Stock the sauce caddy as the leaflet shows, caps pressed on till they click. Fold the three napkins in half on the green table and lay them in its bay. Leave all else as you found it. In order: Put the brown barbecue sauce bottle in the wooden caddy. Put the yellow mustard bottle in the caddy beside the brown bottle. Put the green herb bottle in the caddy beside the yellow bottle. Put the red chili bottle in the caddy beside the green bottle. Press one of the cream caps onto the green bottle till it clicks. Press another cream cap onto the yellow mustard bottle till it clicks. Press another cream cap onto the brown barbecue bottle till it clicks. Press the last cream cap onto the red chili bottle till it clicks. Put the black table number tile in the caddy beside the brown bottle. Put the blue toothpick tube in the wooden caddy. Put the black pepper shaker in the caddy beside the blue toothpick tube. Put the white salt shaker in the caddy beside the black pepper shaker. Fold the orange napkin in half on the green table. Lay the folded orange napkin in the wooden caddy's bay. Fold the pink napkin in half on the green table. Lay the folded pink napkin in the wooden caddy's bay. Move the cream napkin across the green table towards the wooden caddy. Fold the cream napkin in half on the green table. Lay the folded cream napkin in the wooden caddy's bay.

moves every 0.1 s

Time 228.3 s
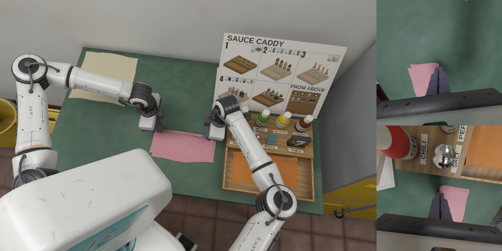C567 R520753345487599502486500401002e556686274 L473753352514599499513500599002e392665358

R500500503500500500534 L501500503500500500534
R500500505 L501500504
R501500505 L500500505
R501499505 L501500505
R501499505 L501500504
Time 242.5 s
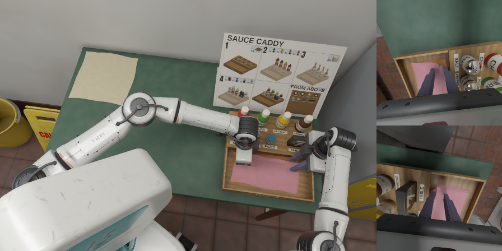C567 R596748317487599500487498401028e578681247 L550748323513599497513501599028e467669332

R500492500 L500492501
R500488500 L500488500
R500486500500500500504 L500486500500500500504
R500486500 L500486500
R500489500 L500489500
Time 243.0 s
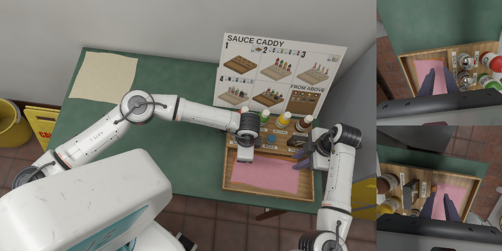C567 R596742317487599500487498401028e578678247 L550742323514599497513501599028e467665332

R500494500 L500494500
L500498500
hold
hold
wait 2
L494499501
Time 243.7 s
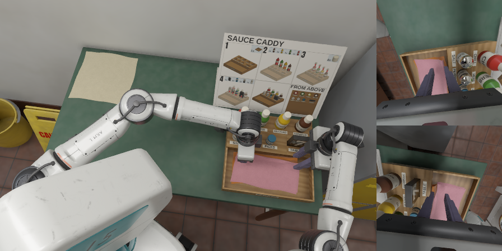C567 R596740317487599500487498401032e578677247 L550740323513599497513501599032e467665332

L487497502e489490510
L480494504
L474492505
L468491505
L462490507500501500503
